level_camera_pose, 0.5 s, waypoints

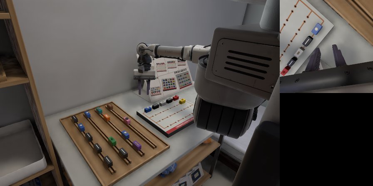R 29 416 835, 0 98 -20, -100 0 -1, 32. Base. Camera 522, 1 45 89, 100 -2 0
R507604459500598480400500499032 B500500500

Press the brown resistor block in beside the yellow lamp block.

R471609453512598484419500442032
